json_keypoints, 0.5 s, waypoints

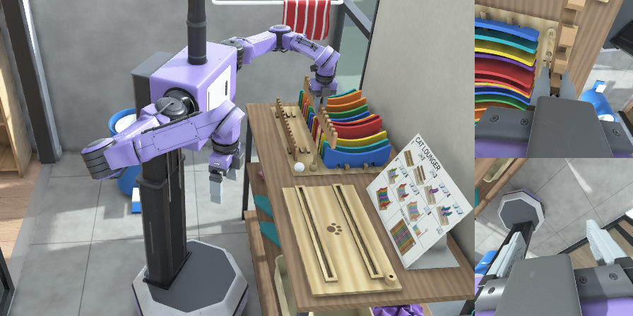R 329 -428 419, 0 0 -100, 0 -100 0, 94. L 425 290 297, -1 0 -100, -88 -47 0, 15. Base. Camera 703 -1364 1244, -28 76 -59, 93 37 4
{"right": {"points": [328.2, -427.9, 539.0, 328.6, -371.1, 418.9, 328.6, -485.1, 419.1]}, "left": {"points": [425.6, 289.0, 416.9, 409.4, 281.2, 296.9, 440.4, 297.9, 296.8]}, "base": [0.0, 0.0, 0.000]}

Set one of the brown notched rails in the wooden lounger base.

{"right": {"points": [328.2, -428.3, 538.9, 328.5, -371.4, 418.9, 328.6, -485.4, 419.0]}, "left": {"points": [471.7, 163.3, 381.0, 459.9, 157.1, 261.0, 483.6, 169.9, 261.0]}}
